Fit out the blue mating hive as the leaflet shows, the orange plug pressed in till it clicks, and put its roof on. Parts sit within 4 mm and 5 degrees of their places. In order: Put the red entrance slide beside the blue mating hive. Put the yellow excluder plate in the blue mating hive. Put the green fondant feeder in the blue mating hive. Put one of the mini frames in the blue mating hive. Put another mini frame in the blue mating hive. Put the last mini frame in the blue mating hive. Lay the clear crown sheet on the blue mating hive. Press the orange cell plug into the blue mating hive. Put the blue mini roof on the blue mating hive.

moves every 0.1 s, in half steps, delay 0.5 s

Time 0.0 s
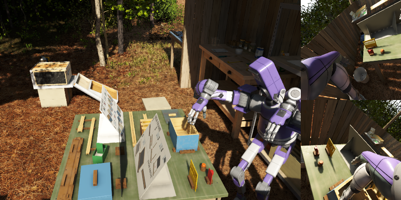C526 R578683561500600500423500436096t515488623i521606624m504606625r487607622e596673642 L662669506500600500577500564096t515512623i521394624m504394625r487393622e739651483

hold
R500494500 L500496500
R500482500e502490498 L500484502e485504494
R500466502e504476497 L502466502e474502492
R500454502e503466495 L502454500e470494493
R502448500e503460493 L500448500498500500500e473482496
R502446498e505456495 L500448500e478474500
R500450500e504454499 L500450500e484470501
R500456500e504456501 L500456500e488470502
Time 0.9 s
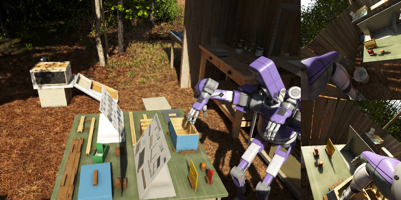C526 R578679561500600500423500436096t515488623i521606624m504606625r487607622e596671641 L662665506500600500577500564096t515512623i521394624m504394625r487393622e737651483

R500458500498500502500e504460501 L500458500e488472502
R500458500e504462501 L500460500e490472502
R500454500e504456499 L500454500e488470502
R500456500e506454499 L500456500e488472502
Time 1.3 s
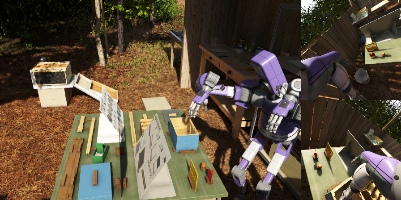C526 R579668561500600500423500436096t515488623i521606624m504606625r487607622e597662640 L662654506499600499577501564096t515512623i521394624m504394625r487393622e732646482

R500458500e506454499 L498458500e486472502
R498468498502500498500e507458503 L498466500e492474503
R498484498e505470503 L498482498502500500500e496482503
L498496498
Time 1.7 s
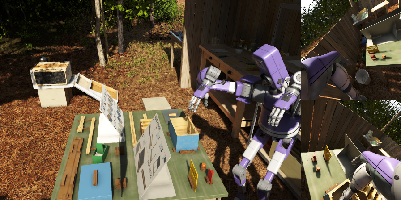C526 R579659561499600499423499436096t515488623i521606624m504606625r487607622e598653640 L662645506499600499577501564096t515512623i521394624m504394625r487393622e730640483

R500504500
hold
hold
hold
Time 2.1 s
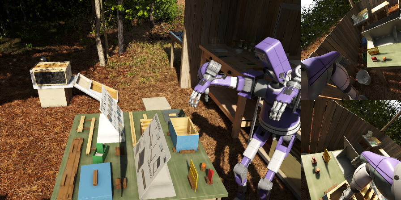C526 R578652561500600500424500435096t515488623i521606624m504606625r487607622e599645640 L662638506499600500577501564096t515512623i521394624m504394625r487393622e728635483

hold
B501496500
B503491501
B505484501
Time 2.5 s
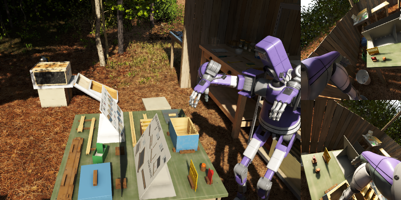C526 R578653561500600500423500436096t515488623i521606624m504606625r487607622e599645641 L662639506500600500577500564096t515512623i521394624m504394625r487393622e728635483

B507479501
B508474501
B510471502
B511468503
B512465503
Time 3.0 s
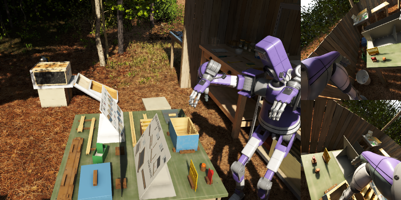C526 R577653562500600500424500435096t515488623i521606624m504606625r487607622e596645642 L661639507499600500577500564096t515512623i521394624m504394625r487393622e726635485

B512463502
B512462502
B512461503
B512461503
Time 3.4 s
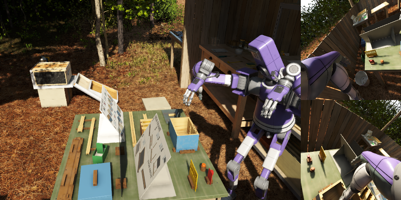C526 R567653567500600500424500435096t515488623i521606624m504606625r487607622e585645648 L651639512499600500577500564096t515512623i521394624m504394625r487393622e716635491

B512464502
B512466502
B510470502
B509473502
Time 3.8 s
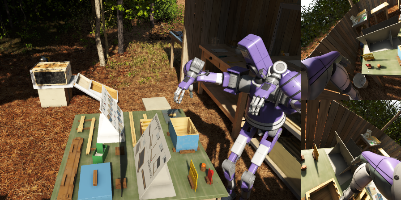C526 R554653575500600500424500435096t515488623i521606624m504606625r487607622e571645656 L638639520499600500576500565096t515512623i521394624m504394625r487393622e703635500

B507478502
R502498500 B506482501
B504488501
B502493500
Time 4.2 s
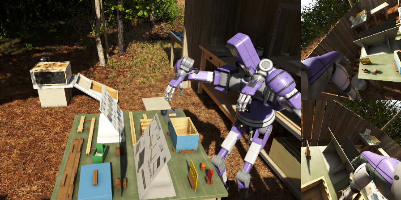C526 R540653582500600500425500434096t515488623i521606624m504606625r487607622e558645662 L625639528500600500576500565096t515512623i521394624m504394625r487393622e691635508

hold
hold
hold
hold
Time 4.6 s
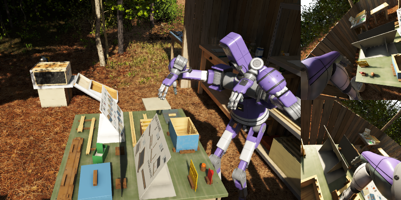C526 R532653586500600500425500434096t515488623i521606624m504606625r487607622e551645666 L617639533500600500575500566096t515512623i521394624m504394625r487393622e684635512

hold
hold
hold
hold
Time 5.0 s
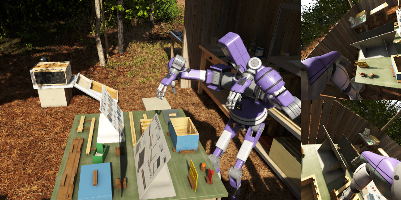C526 R532653587500600500425500434096t515488623i521606624m504606625r487607622e551645667 L617639533499600500575500566096t515512623i521394624m504394625r487393622e684635512

Ri501500500r500492501
Ri502500500m501500500r500462496
Rm502500500r502437471
Ri502500500m502500500r502447450
Rr503473454
Rr501496473
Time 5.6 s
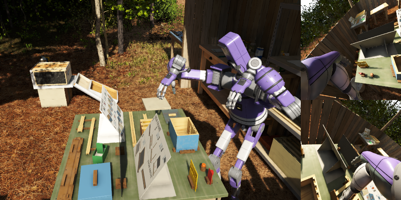C526 R532653587500600500425500434096t515488623i521606624m504606625r487606622e550645667 L617639533499600500575500566096t515512623i521394624m504394625r487393622e684635513

hold
Rr500501496
Rr500500498 Lm500501500
Li498500500m500515500r500508501
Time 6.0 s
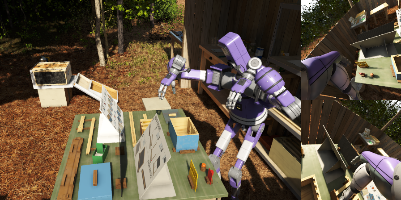C526 R532653587500600500425500434096t515488623i524605624m506606625r489541583e550645667 L617639533499600500575500566096t515512623i521394624m504394625r487393622e684635513

Li496500500m500547485r500538496
Li495500500m501555465r502563471
Lm502541453r502553450
Li498500500m502517465r503527454
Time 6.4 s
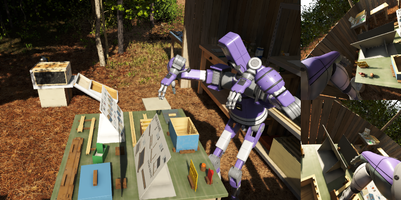C526 R532653587500600500425500434096t515488623i524605624m506606625r490540567e550645667 L617639533499600500575500566096t515512623i521394624m504394625r487393622e684635513

Lm501505483r501505473
Lr500500491
Lr500499496
R506504501492500489500t500505501i500492501m500494500 L497508496498506498500t500495501i500505501m500500499
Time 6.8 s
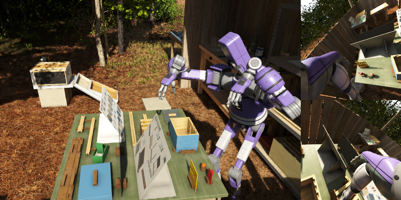C526 R532653587500600500425500434096t515488623i524605624m506606625r490540566e550645667 L617639533499600500575500566074t515512623i516395624m505452592r489456594e684635513

R516510501476500467500t500511501i500486501m500489500 L494522491493518495500t500489501i500511501e518506497
R525512502461500446500t500512501i500486500m500488500 L493536485490528491500t500488501i500512501
R533512505452504429500t500513500i500489500m500488500 L493542483488534492500t500487500i500513500
R536506506448510419500t500512500i500488500m500488500 L491546483487534492500t500488500i500513500
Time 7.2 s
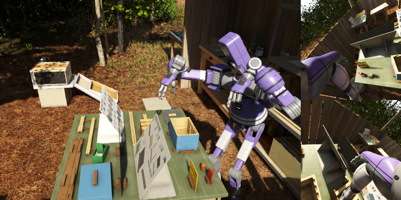C526 R532653587500600500425500434096t515488623i524605624m506606625r490540566e550645667 L617639533499600500575500566072t515512623i515395624m506457575r490460567e684635513

R536498510449514413500t500513500i500487500m500488500 L491548481485536492500t500487500i500513500
R528490512453516413500t500513500i500488500m500488500 L491546483485536494500t500487500i500513500
R525484514457520410500t500511500i500489500m500488500 L493546481485536494500t500488500i500512500
R515480516461522409500t500510500i500495500m500488500 L493546483485536496500t500490500i500510500
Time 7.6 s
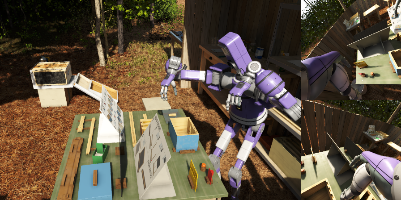C526 R538654586532592477426509433075t515501624i524589625m506593625r490540566e551651674 L616645531504600494585500552051t515499624i516409625m506456574r490460567e687638512

R507474517464524407500t500508500i500495500m500495500e534520567 L493548483483536497500t500491500i500504500
R497474519466524406500t500502500i500498500m500496500e533510563 L495548481484536499500t500498500i500503500
R489474518468526406500i500499500m500499500 L495548481484536499500t500497500i499502500
R481478519472526407500t500505499i499497499m500495499r500500499 L495546481484536501500t500494499i500508499m500500499r500500499
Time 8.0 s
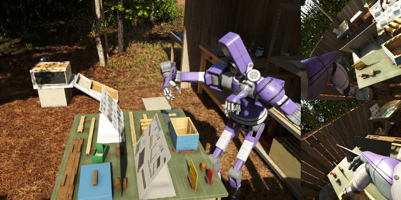C526 R546651587571546447431531435044t515517624i524574625m506577625r490540566e556661688 L614654526505598482596500529027t515483624i516425625m506456574r490460567e691645511

R473478519474524407500t500502500i500499500m500499500r500500501 L493546483484536501500t500499500i500501500m500500501
R465484520476524407500t500504499i500498499m500498499r500500499 L495548483484536503500t501493499i501507499m500500499
R459492521476524407500t500499500i500501500m500501500r500500501 L495548481484534503500t500502500i500497500m500500501
R451498522478524404500 L497548480485536505500
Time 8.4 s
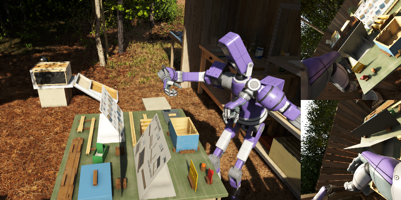C526 R546643590569482430449556435033t515522624i524570625m506570625r490540566e562664701 L612664522501595469600500503018t515477624i515431625m506456574r490460567e697651511

R447504523480524404500 L495546481485536505500i499496501
R445514523484524405500 L495546481485536507500
R441524524484524403500 L496548478485536507500e536508510
R441534524486524405500 L497548480485536509500
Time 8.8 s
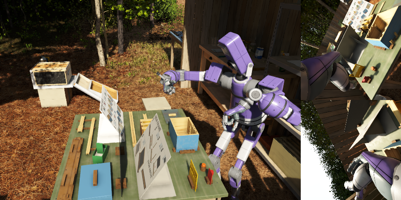C526 R537638594527436428479569430027t515526624i524568625m506568625r490540566e568664709 L611674518490591459597500477010t516471624i516436625m506457574r490460566e705656512

R443544526488524405500 L496548478485536509500
R450554527490522402500 L496550478488536510500
R456560526492522402500 L496548478488536510500
R463566524496522405500 L496546478488536512500
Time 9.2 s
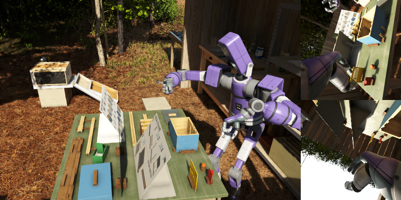C526 R523640599466429438513562423029t515524624i523569625m506569625r490540567e572666713 L609683514475585454588500453016t515475624i515432626m506457575r490460566e712659514

R472572525498522403500 L496548478488536512500
R484574523500520403500 L494548479490536514500
R495574521502520402500 L494548479490536514500
R505572519504518400500 L494548477490538514500
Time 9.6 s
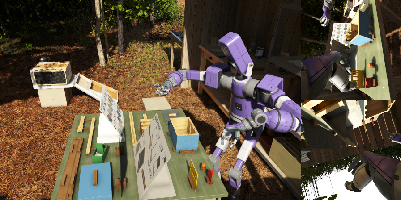C526 R511652605419466452535538415029t515524624i523569625m506569625r490540567e573663715 L607693509458579455574500432016t515475624i515432626m506457575r490460566e717662516

R515566518506518402500 L496548476490536516500
R525560516508516401500 L494548477492536515500
R531550515508516401500 L494548475492536515500
R535540513508514403500 L488550474494536515500
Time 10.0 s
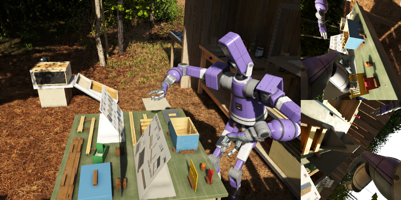C526 R507670611411528465539511409029t515524624i523569625m506569625r490540567e572651715 L606702505440571462554501416016t515475624i515432626m506457575r490460566e717666517

R536528508510512411500 L480554475494532515500
R531518505510508425500 L472550480496526511500e433532501
R523510504507506444500 L470540489497516507500e439520500
R515506504506504464500 L475524494
